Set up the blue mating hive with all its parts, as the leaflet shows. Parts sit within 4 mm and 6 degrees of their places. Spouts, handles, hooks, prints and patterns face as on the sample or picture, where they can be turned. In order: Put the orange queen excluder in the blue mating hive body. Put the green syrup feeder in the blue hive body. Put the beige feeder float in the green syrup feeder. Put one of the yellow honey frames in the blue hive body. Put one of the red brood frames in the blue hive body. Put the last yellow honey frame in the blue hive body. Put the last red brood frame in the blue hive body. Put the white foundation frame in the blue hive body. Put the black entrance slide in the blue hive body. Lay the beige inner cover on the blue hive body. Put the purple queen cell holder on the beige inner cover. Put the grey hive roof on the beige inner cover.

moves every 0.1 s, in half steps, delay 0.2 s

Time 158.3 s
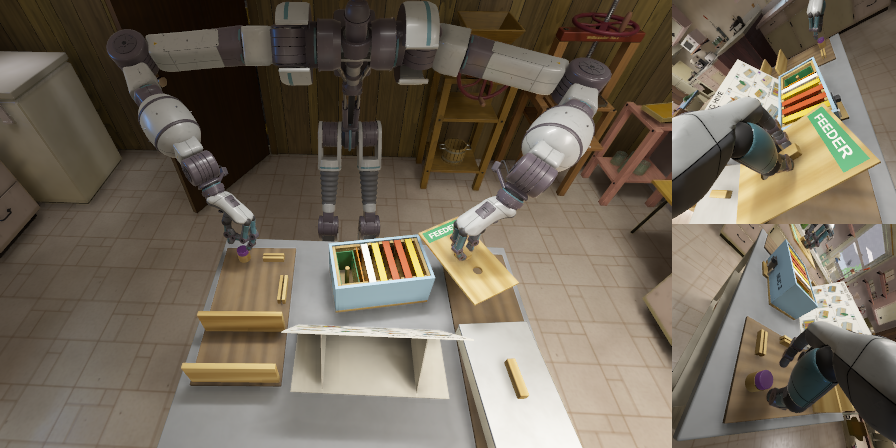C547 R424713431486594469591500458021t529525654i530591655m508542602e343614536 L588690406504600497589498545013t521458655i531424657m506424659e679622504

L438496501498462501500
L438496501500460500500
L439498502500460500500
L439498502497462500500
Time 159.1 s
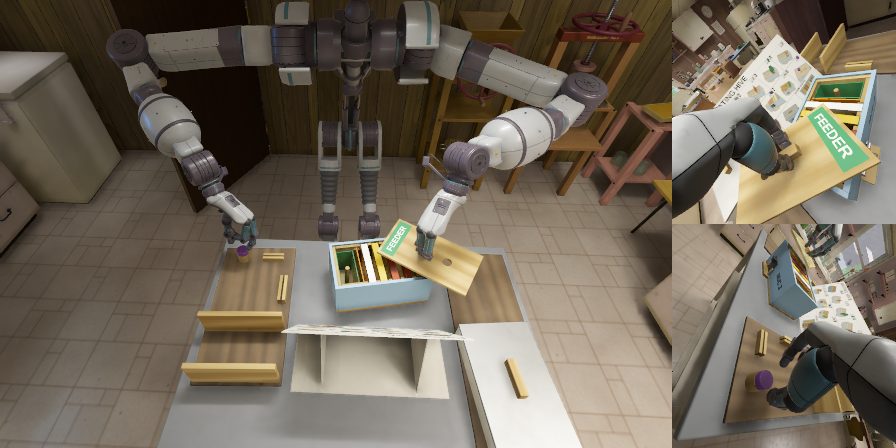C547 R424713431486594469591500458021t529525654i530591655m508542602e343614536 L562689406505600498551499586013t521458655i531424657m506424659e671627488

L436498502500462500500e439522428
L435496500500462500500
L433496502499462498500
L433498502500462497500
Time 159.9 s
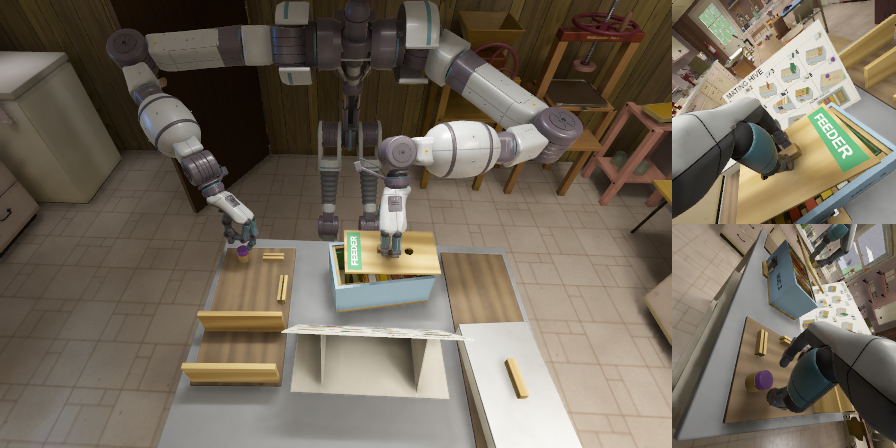C547 R424713431486594469591500458021t529525654i530591655m508542602e343613536 L535688406505600502496498600013t521458655i531424657m506424659e643637458

L497518503499498498500e493510498
L501508502
hold
hold
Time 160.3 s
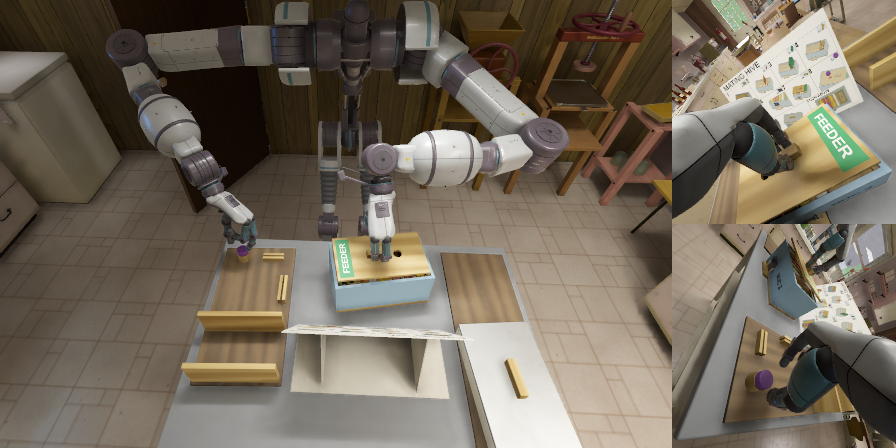C547 R424713431486594469591500458021t529525654i530591655m508542602e343613536 L529693406505600502487499599013t521458655i531424657m506424659e636641453

hold
hold
L500498500
hold
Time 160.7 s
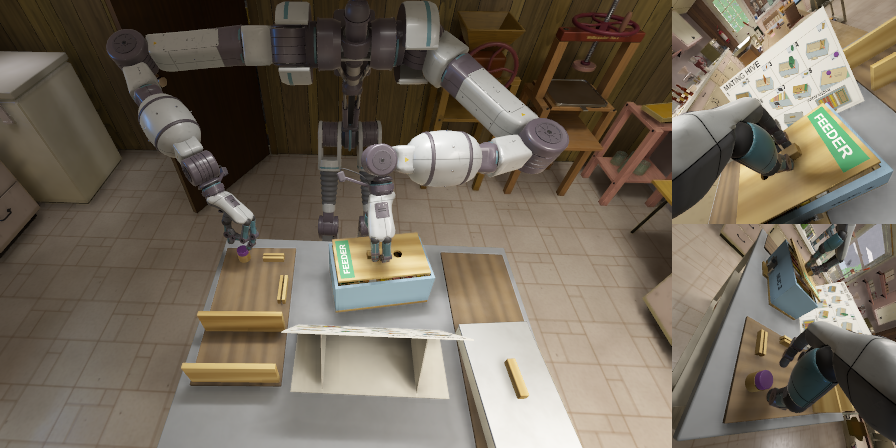C547 R424713431486594469591500458021t529525654i530591655m508542602e343613536 L529693406505600502487499599013t521458655i531424657m506424659e636641453

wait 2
L498502501499500498500
L500506503496500498500
L500510503492500496500
L500512503490500495500
L498512501
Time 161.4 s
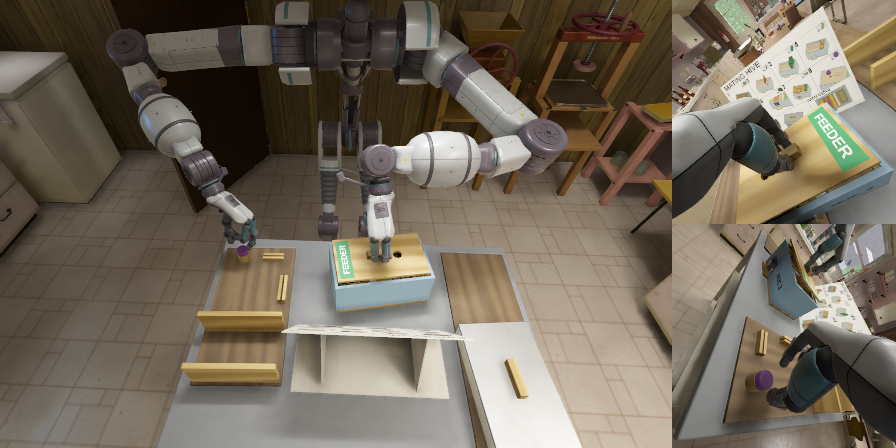C547 R424713431486594469591500458021t529525654i530591655m508542602e343613536 L529695406507600499487502599013t521458655i531424657m506424659e636642453

L498512501
L500510500
L500508500
L500504500
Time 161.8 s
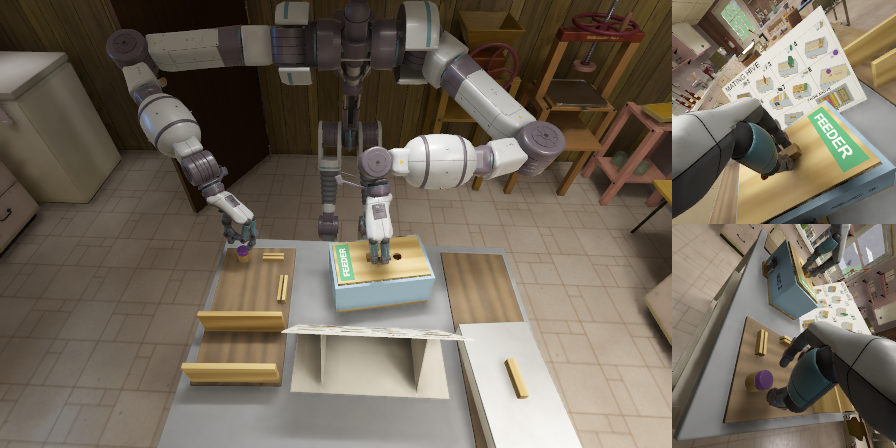C547 R424713431486594469591500458021t529525654i530591655m508542602e343613536 L529697406508600497487504599013t521458655i531424657m506424659e635643453

hold
hold
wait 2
L500500500t498497499i500505499m500507498
Lt499500500i500501500m500501500
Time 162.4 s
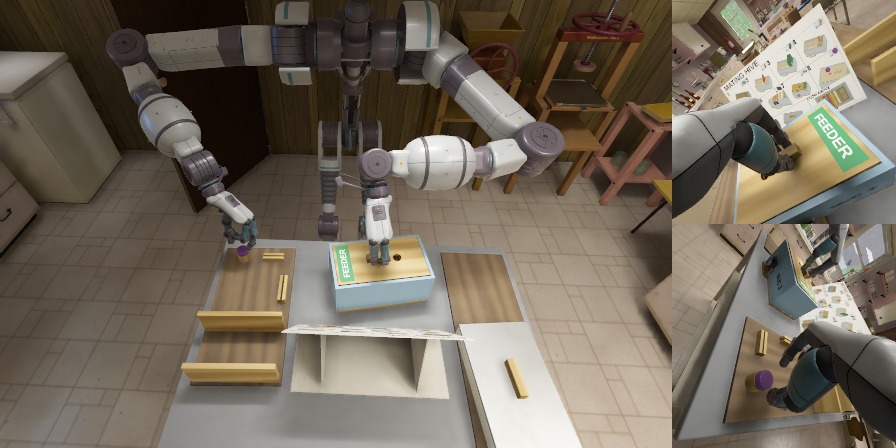C547 R424713431486594469591500458021t529525654i530591655m508542602e343613536 L529698406508600497487504599013t521458655i531424657m506424659e635644453

Lt500500499i500499500m500499500
Lt500499500
Li500498500m500499500
Lt500500499m500499500
Lt500503499i500496499m501495499
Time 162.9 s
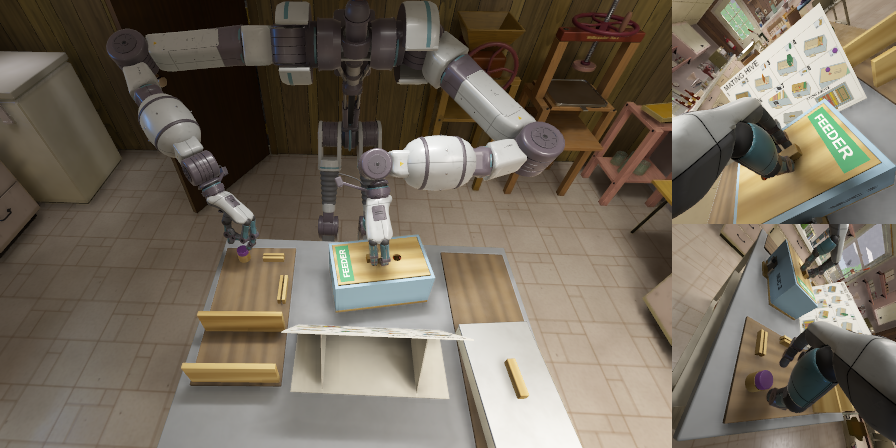C547 R424713431486594469591500458021t529525654i530591655m508542602e343613536 L529698406508600497487504599018t521461656i531422658m505422660e635644454

Lt500504498i499498498m501497497
Lt500504498i499497498m500497496
Lt500505499i499496499m500497497
Lt500506499i500494499m500495498
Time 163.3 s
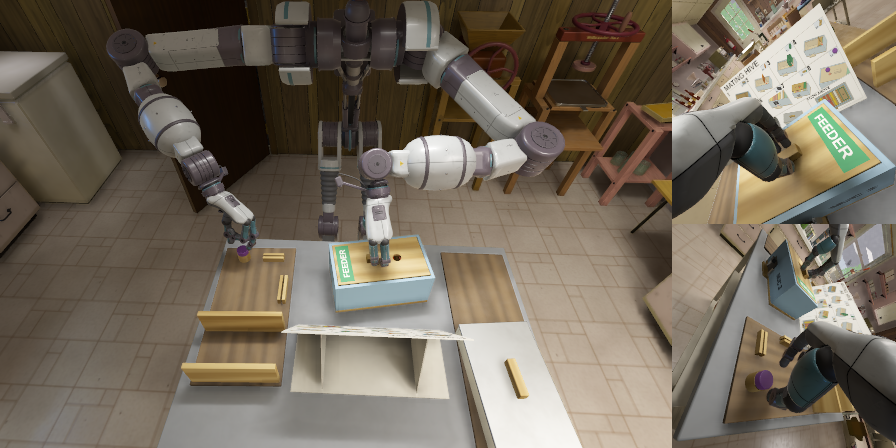C547 R424713431486594469591500458021t529525654i530591655m508542602e343613536 L529698406508600497487504599024t521464654i530419656m506419656e635644453

Li500497499m500497499
Lt500502500
hold
hold
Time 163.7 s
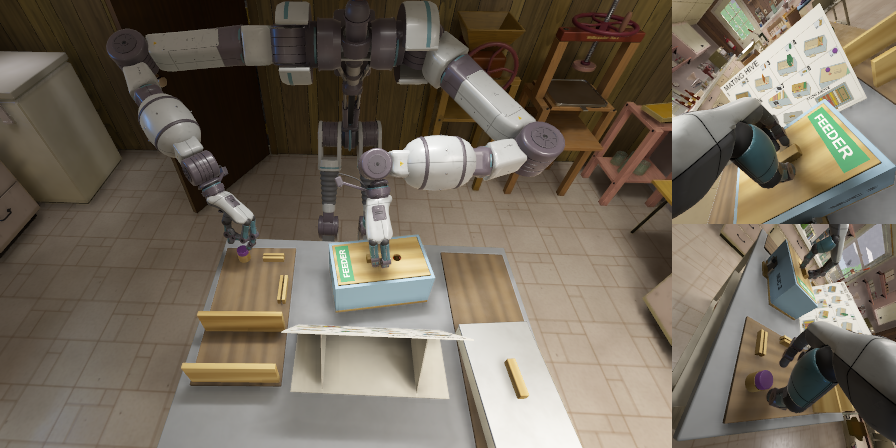C547 R424713431486594469591500458021t529525654i530591655m508542602e343613536 L529698406508600497487504599034t521469653i530415654m506415654e635644453

hold
L500494500
L500484500
L504466499499502498500e505478496
L507446496499504498500e509466495
L520440486499512498500e526458506
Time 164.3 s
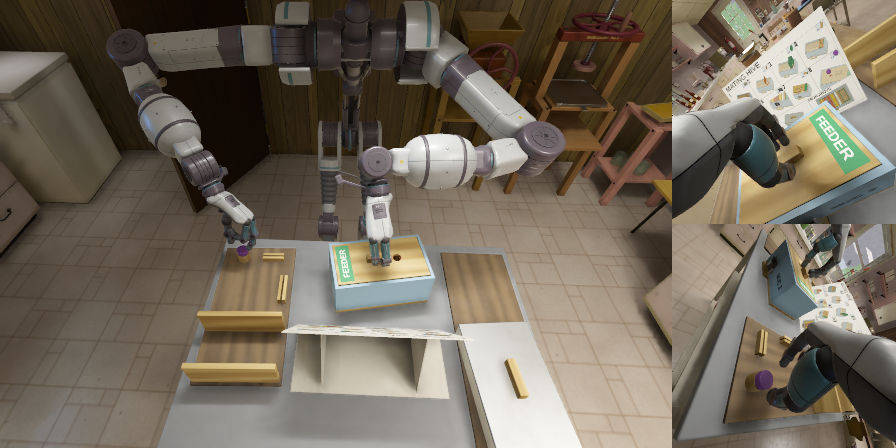C547 R424713431486594469591500458021t529525654i530591655m508542602e343613536 L529696406508600497487505599034t521469653i530415654m506415654e635643453

L542452472499524496500e555456527
L560468462498532494500e572460544
L566486460496536495500e575468554
L564496458495538494500e570474558
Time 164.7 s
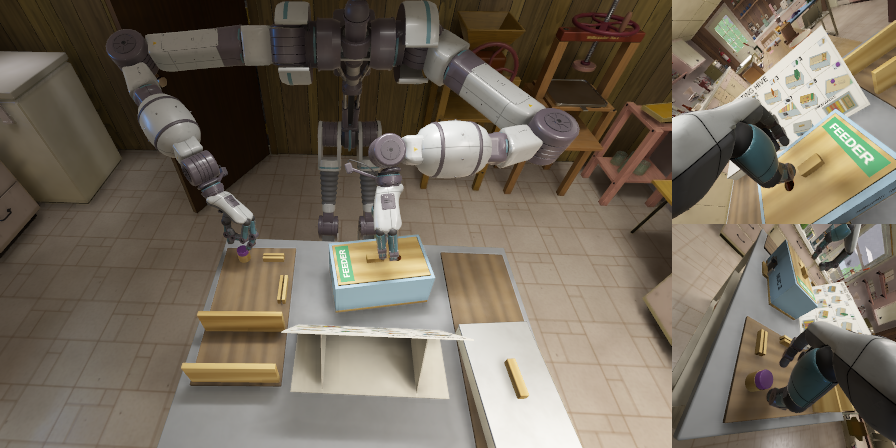C547 R424713431486594469591499458021t529525654i530591655m508542602e343613536 L537684401511599494503506600034t521469653i530415654m506415654e645633458

L563498460495538494500e565476558
L562498458496536495500e559478557
L562502458496536495500e551482554
L563498454496536495500e545478551
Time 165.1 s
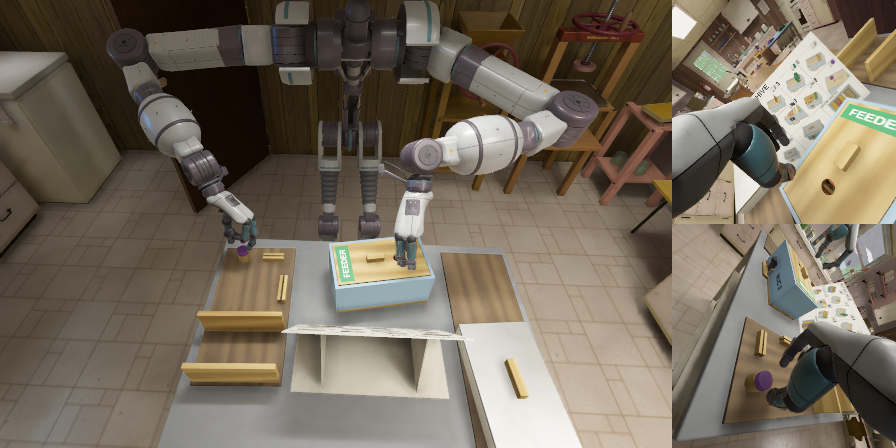C547 R424714431486594469591499458021t529525654i530591655m508542602e343613536 L549683394513598488527508596034t521469653i530415654m506415654e655629467

L565504453496536495500e539480546
L565508450496538495500
L563510447498538494500
L563512441496536495500
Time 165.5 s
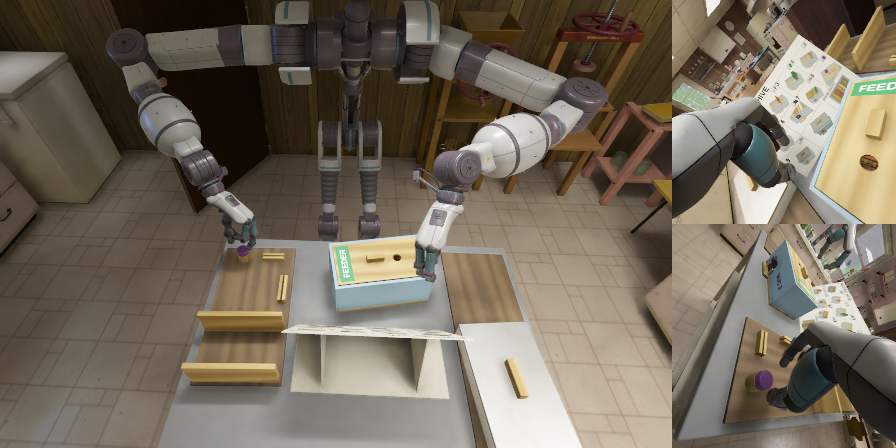C547 R424713431486594469591499458021t529525654i530591655m508542602e343613536 L563683384513597482552509585034t521469653i530415654m506415654e664624477

L563514436495536494500
L564520433495536494500
L561522427496536495500
L562526424498536494500
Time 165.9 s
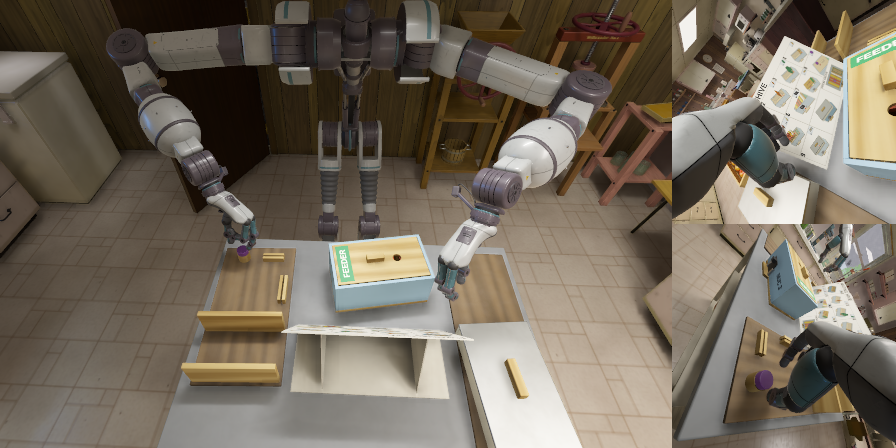C547 R424713431486594469591500458021t529525654i530591655m508542602e343613536 L578686369511596475576508565034t521469653i530415654m506415654e668621481

L560528423496536493500
L559530421496536493500
L559530421495538494500
L559528421495538494500e452532449
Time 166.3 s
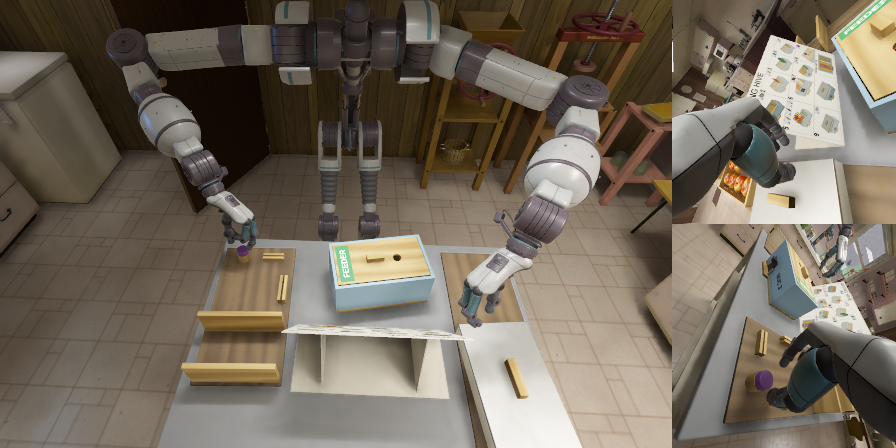C547 R424713431486594469591500458021t529525654i530591655m508542602e343613536 L591692353508595470590505542034t521469653i530415654m506415654e663625475

L561528420495536491500e440528441
L556532424495534491500e430528436
L550538432496530493500e423526437
L537540451498522494500
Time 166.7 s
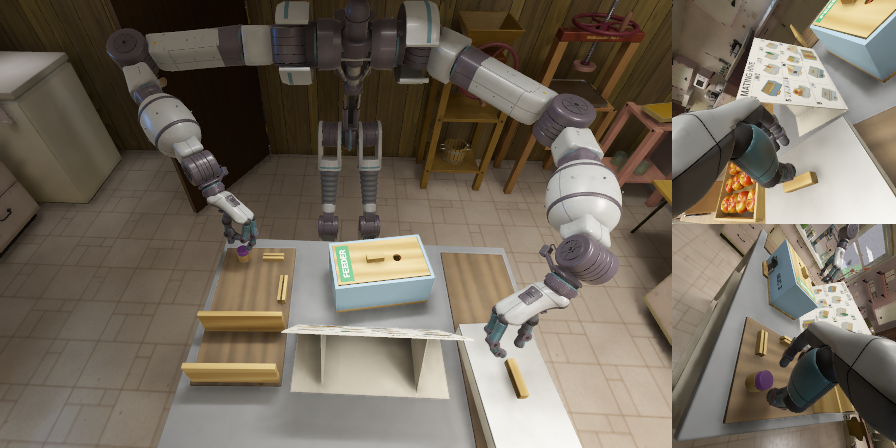C547 R424713431486594469591500458021t529525654i530591655m508542602e343613536 L604698336503594466599503516034t521469653i530415654m506415654e650632463

L519532473499512496500
L509522492
L504508499497500497500
L503500500
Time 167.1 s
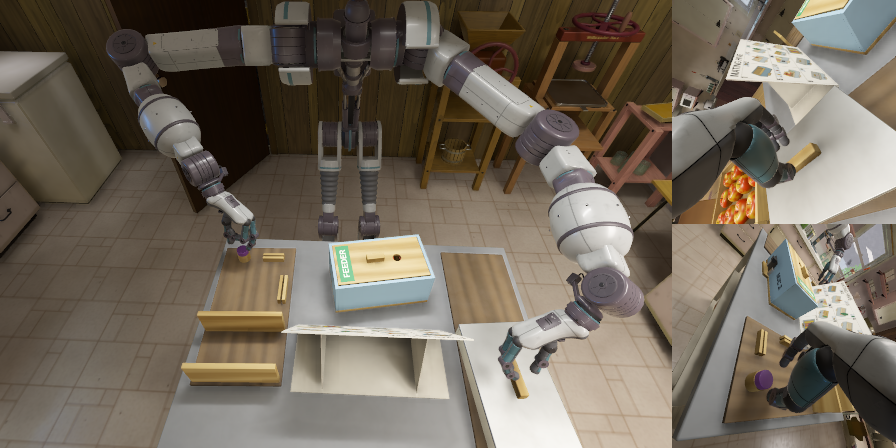C547 R424714431486594469591500458021t529525654i530591655m508542602e343613536 L609705329501594465600501505034t521469653i530415654m506415654e640636455

hold
hold
hold
hold
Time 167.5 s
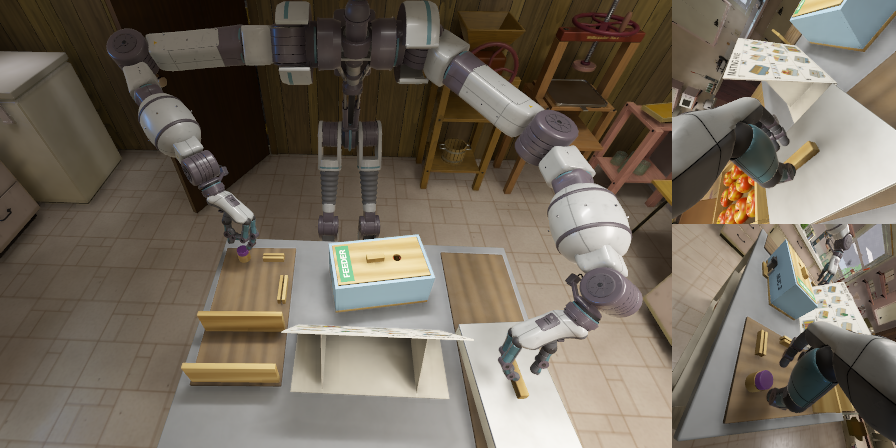C547 R424713431486594469591500458021t529525654i530591655m508542602e343613536 L609705329502593464600500506034t521469653i530415654m506415654e640636455

hold
R500510503
R501520504
R501528504501500502500
R501530502
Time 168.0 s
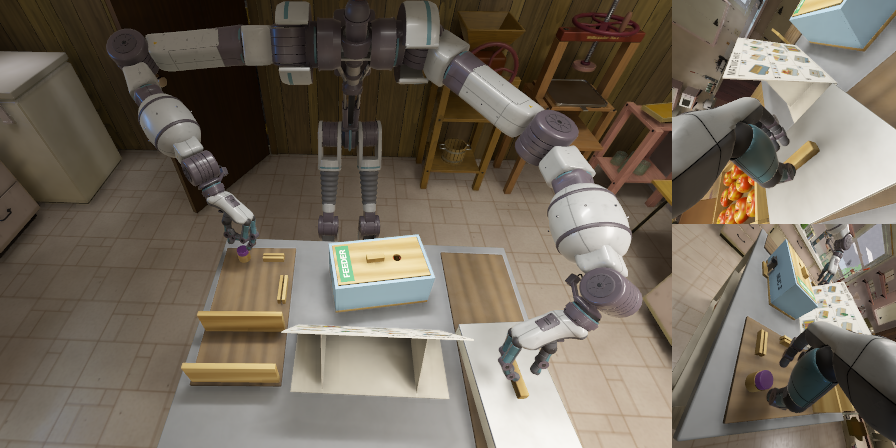C547 R424714431486594469591499458021t529525654i530591655m508542602e343613536 L609705329502593464600500506034t521469653i530415654m506415654e640636455

R500528500
R500522500e504506492
R500510500
hold
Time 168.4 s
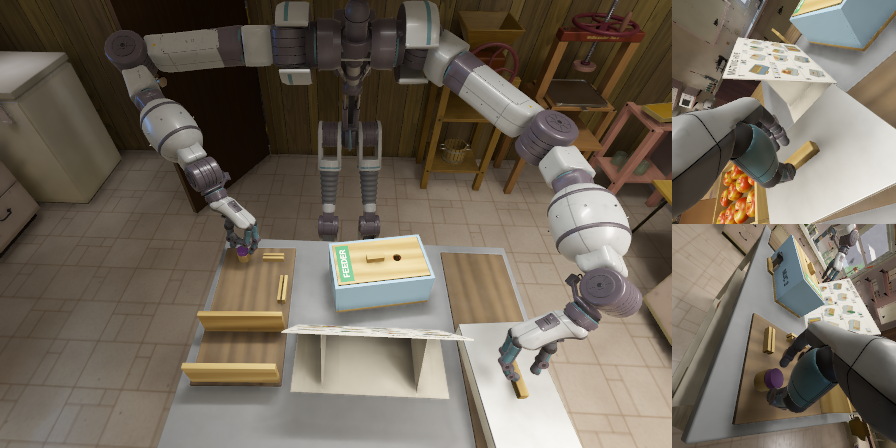C547 R424720432486594470591500458021t529525654i530591655m508542602e344613532 L609705329502593464600500506034t521469653i530415654m506415654e640636455

hold
R502500499
hold
Rt500509500i500496501
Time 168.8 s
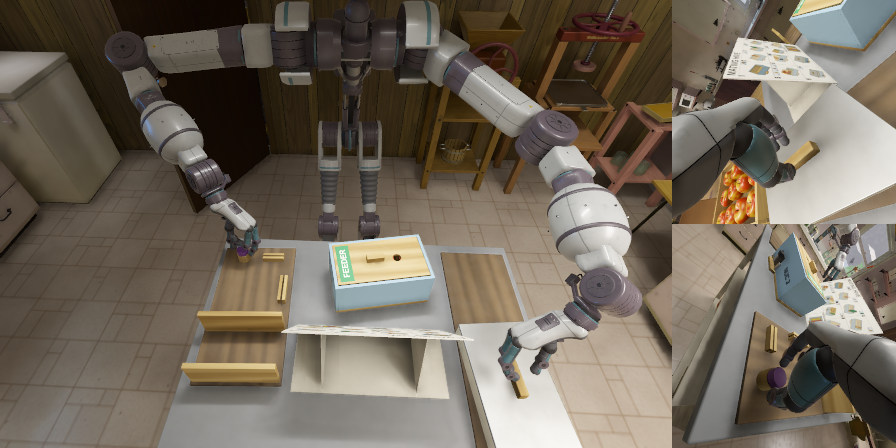C547 R424722432486594469591500458021t529525654i530591655m508542602e344614532 L609705329502593464600500506034t521469653i530415654m506415654e640636455

hold
Ri500495500
Ri500494499
Rt500503499i500494499
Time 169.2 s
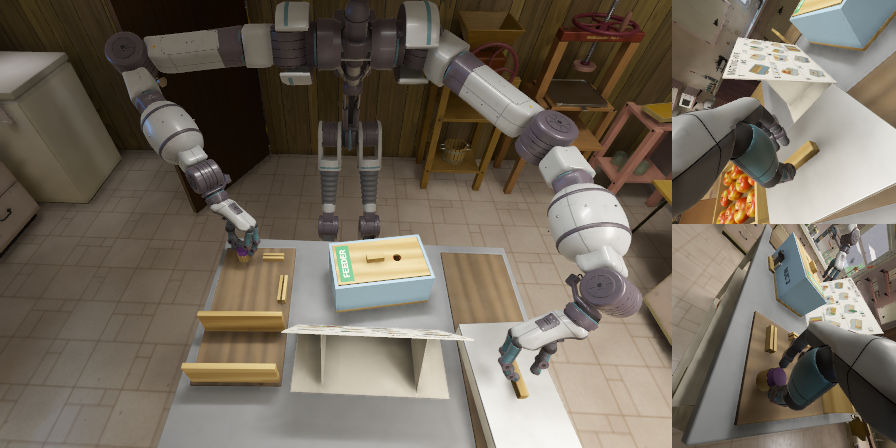C547 R424722432486594469591500458012t529532654i530588656m508542602e344614532 L609705329502593464600500506034t521469653i530415654m506415654e640636455

Ri500494499
Rt501502499
Rt502504499
Rt502506499i501495500
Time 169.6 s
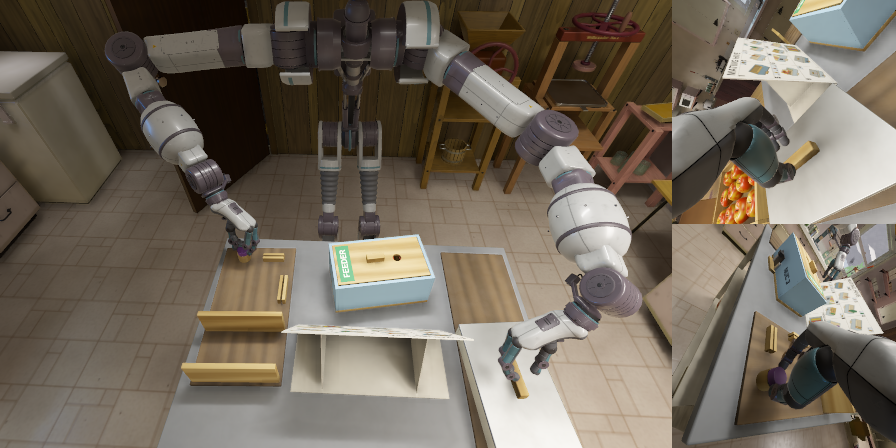C547 R424722432486594469591500458010t529532654i530584655m508542602e344614532 L609705329502593464600500506034t521469653i530415654m506415654e640636455

Rt502508499
Rt502510498i501494499
hold
hold
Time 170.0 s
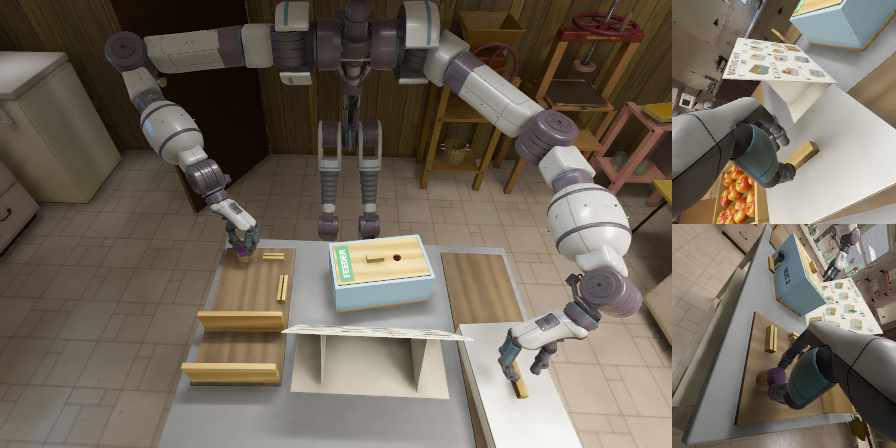C547 R424722432486594469591500458009t531533654i531584656m508542602e344614532 L609705329502593464600500506034t521469653i530415654m506415654e640636455

R501490502
R501474502t496501500i498495498
R500446500t497501500i498493498
R500424500i498492498
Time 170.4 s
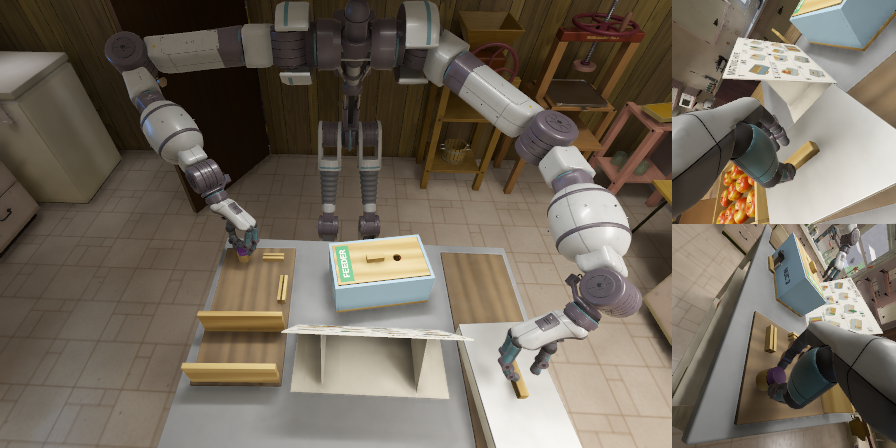C547 R424721432486594470591500458009t531534654i531584656m508542602e344614532 L609705329502593464600500506034t521469653i530415654m506415654e640636455

R501406502t501505499
R507396499t502508499i499493499
R526400494t503511498i500493498
R551410489
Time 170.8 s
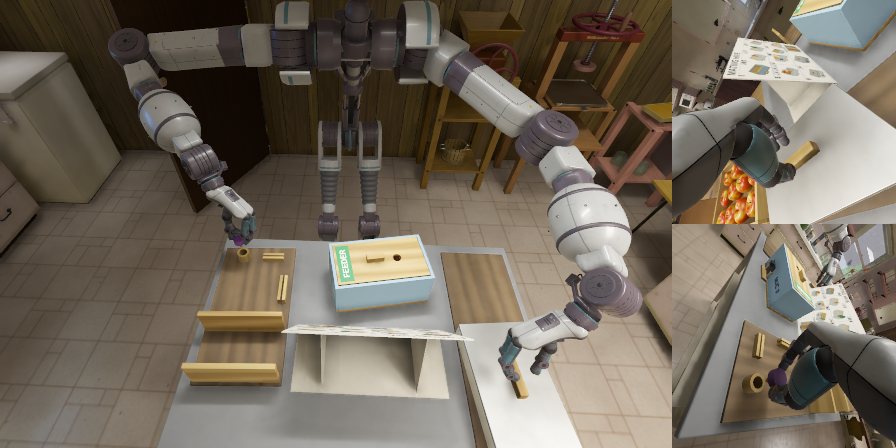C547 R424706432486594469591500458010t528531654i529582655m508542602e343614540 L609705329502593464600500506034t521469653i530415654m506415654e640636455

R577434482500498500500
R596456477
R604472475
R608476476
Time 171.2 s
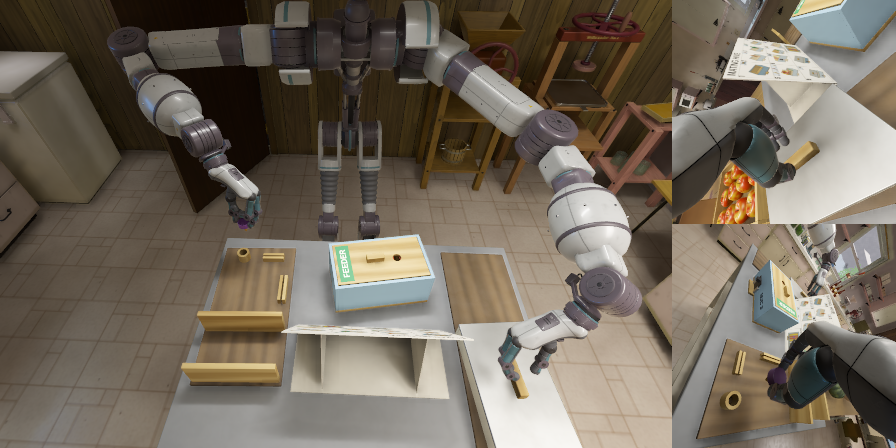C547 R434687430486594469591500459009t530532654i529582655m508542602e343612537 L609705330502593464600500506034t521469653i530415654m506415654e640636455

R607478478
R608478479499498498500
R607482478
R607484478
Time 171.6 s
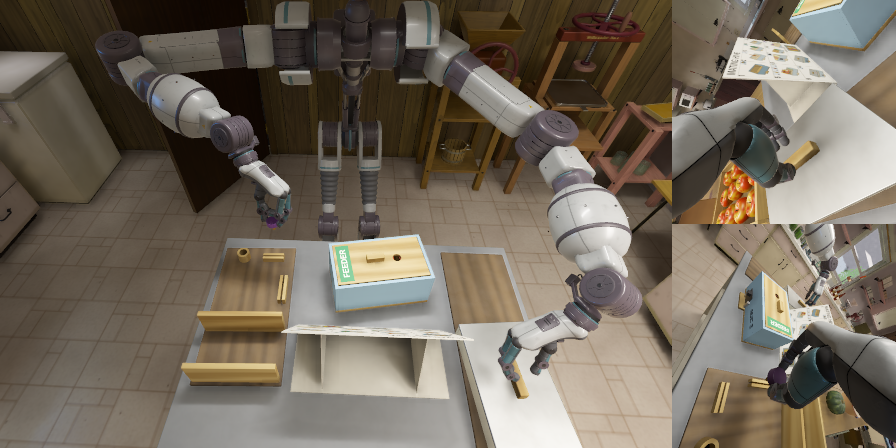C547 R456682425485594469591501459009t531532654i529583655m508542602e348606513 L609705329502593464600500506034t521469653i530415654m506415654e640636455

R608490476500498500500
R608494476
R608500476499498498500e570496391
R608502479e575498397
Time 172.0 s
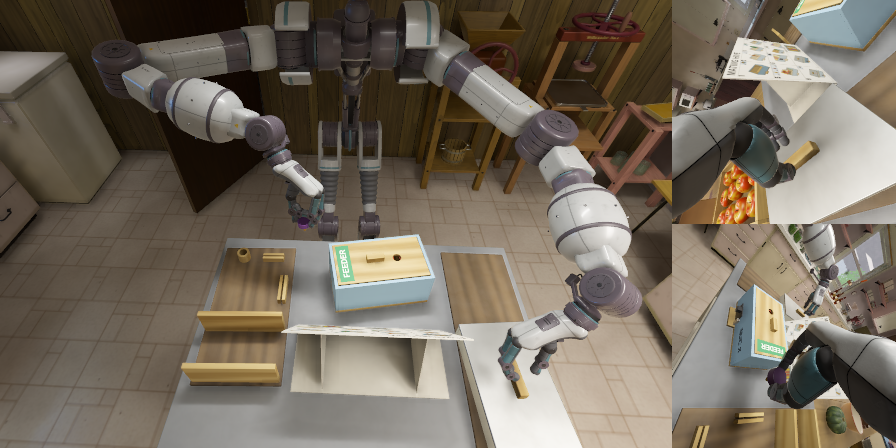C547 R482678420486594469592501460009t531532654i529583655m508542602e363604481 L609705329502593464600500506034t521469653i530415654m506415654e640636455

R607508478e583504400
R607510478e584510408
R607512478499498498500e588512415
R607516478e593514421
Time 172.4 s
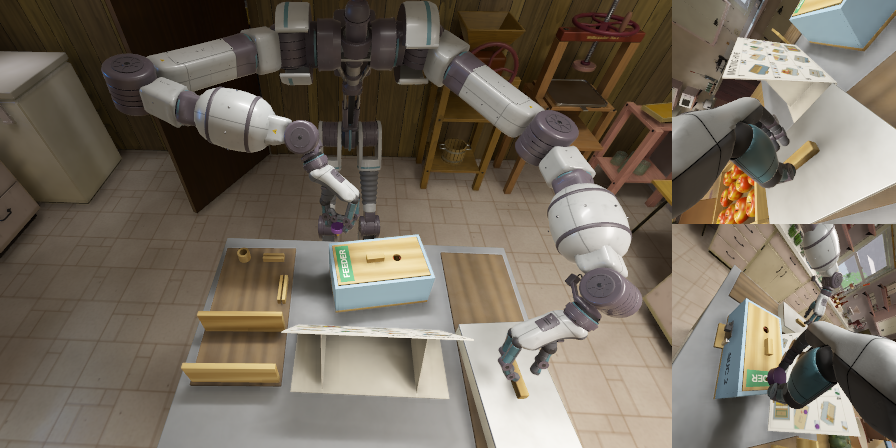C547 R503679416486594469592500460009t531532654i529583655m508542602e376603464 L609705329502593464600500506034t521469653i530415654m506415654e640636455

R607514478e595514427 L500500500
R605514479e596516434
R592526482e588524446
R575532484499498498500
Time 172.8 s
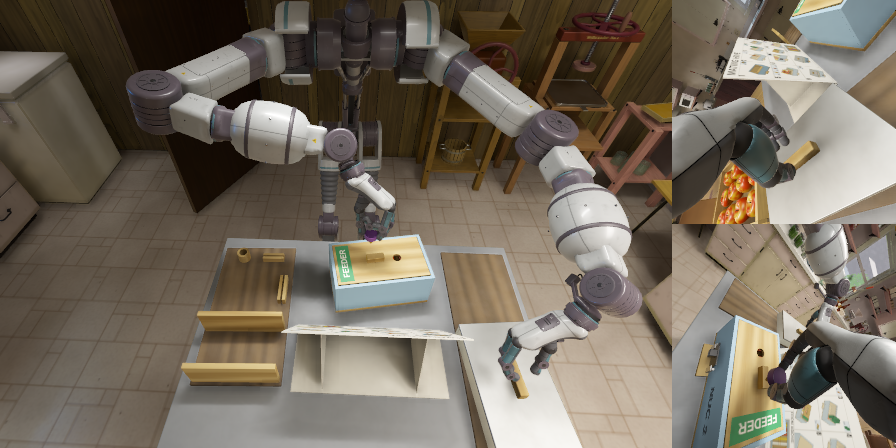C547 R526681411487594469592500461009t531532654i529583655m508542602e397606447 L609705329502593464600500506034t521469653i530415654m506415654e640636455

R543532489
R515528496
R499518498
R498510501
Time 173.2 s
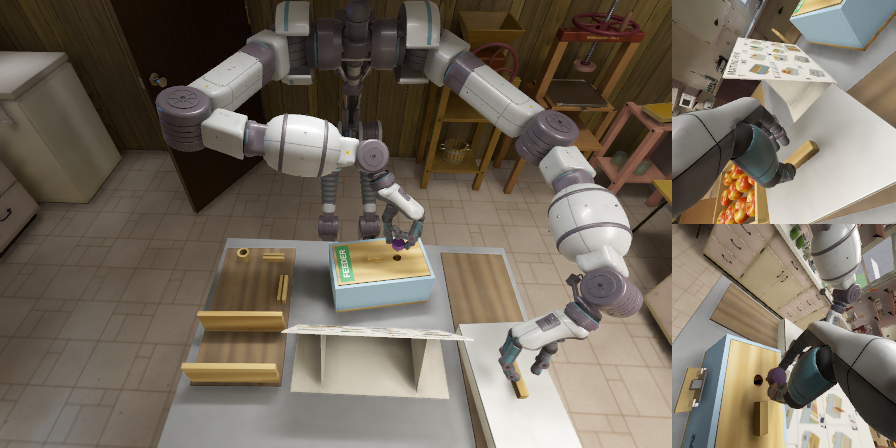C547 R542688408487594469592500461009t531533654i529583655m508542602e413612438 L610706329502593464600500506034t521469653i530415654m506415654e640636455

hold
hold
hold
hold
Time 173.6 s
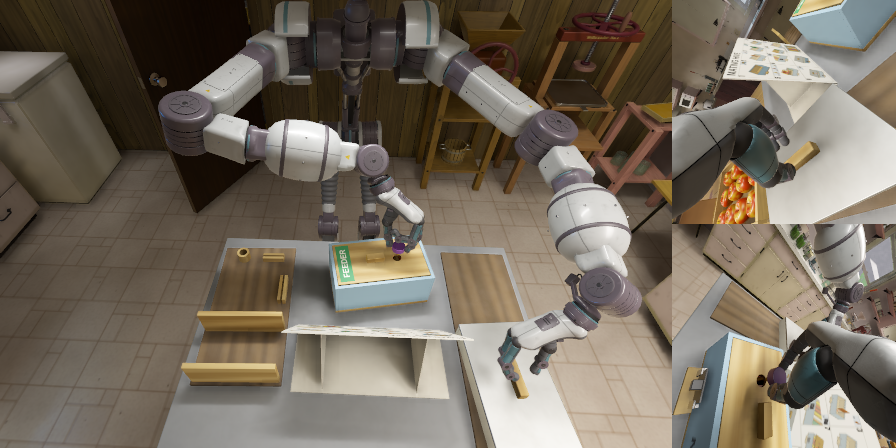C547 R542690408487594468592499461009t531533654i529583655m508542602e413613438 L609705329502593464600500506034t521469653i530415654m506415654e640636455

hold
R500506500498500504500
R501514502498500507500
R503522500500500506500
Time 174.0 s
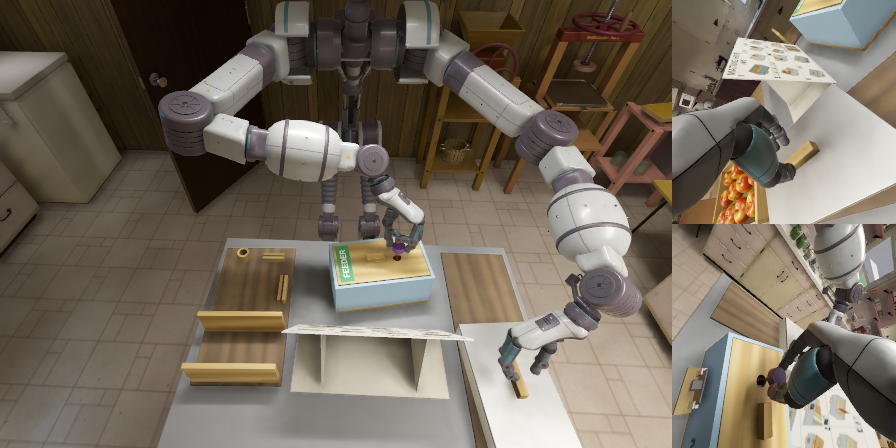C547 R542690408486594468592500462009t531533654i529583655m508542602e413613438 L609705329502593464600500506034t521469653i530415654m506415654e640636455

R502524499498500504500
R500524500
R498524501e504510499
R498522501
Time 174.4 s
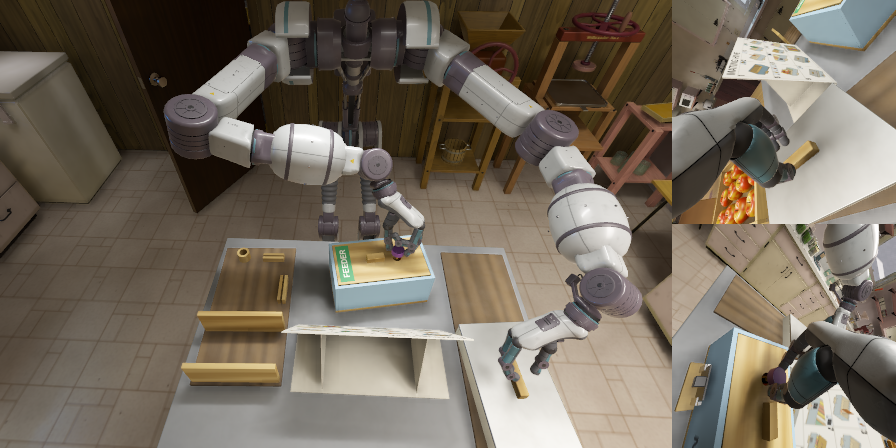C547 R542695408483593467592503462009t531533654i529583655m508542602e415615437 L609705329502593464600500506034t521469653i530415654m506415654e640636455

R500516500
R500512500
Rt498502500i501497500
R500502500t497503499i502495500
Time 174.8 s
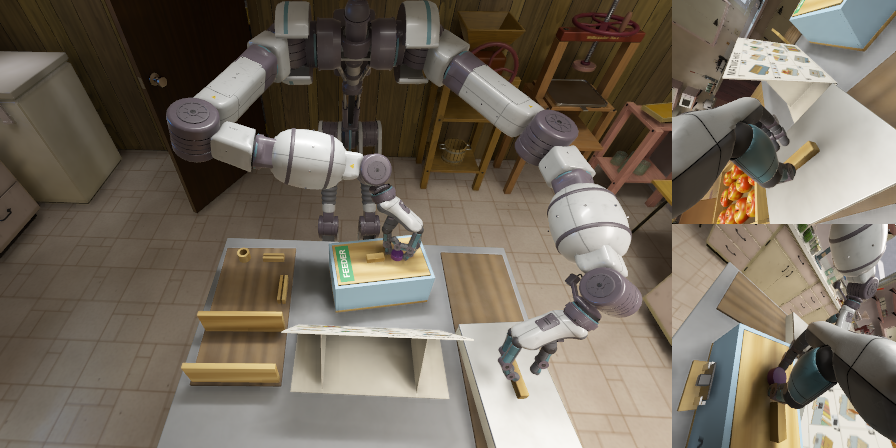C547 R542699408484593467592503462009t531533654i529583655m508542602e416617437 L609705329502593464600500506034t521469653i530415654m506415654e640636455

Rt498505499
Rt500507498i501493499
R500502500t502508498i500493498
Rt502509498i499493498
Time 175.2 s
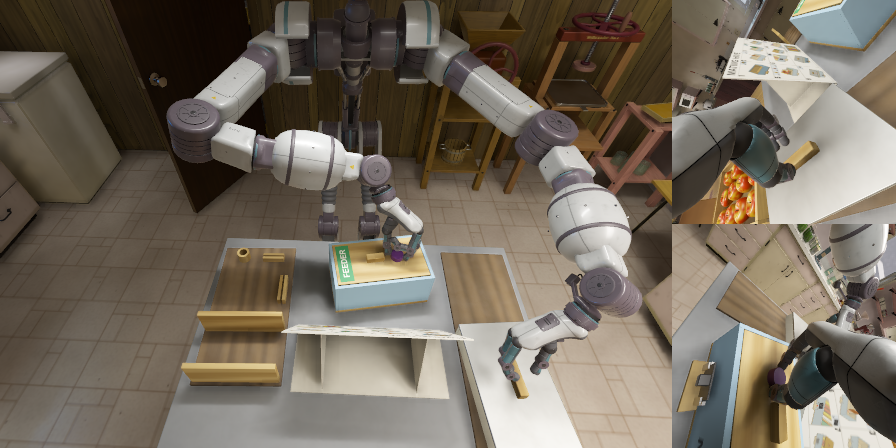C547 R542699408484593466592502462010t529532654i531583656m508542602e416618437 L609705329502593464600500506034t521469653i530415654m506415654e640636455

hold
hold
Rt504491500i500504500
Rt506489500
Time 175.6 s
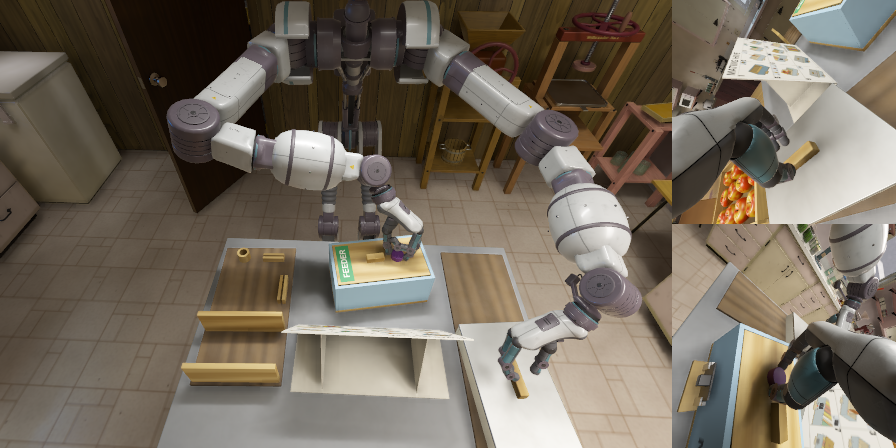C547 R542699408484593467592502462009t530533654i530583655m508542602e416618437 L609705329502593464600500506034t521469653i530415654m506415654e640636455

Rt506488500i501504499
Rt500491500i502504500
Rt496492500i501505501
Rt493494500i500503501
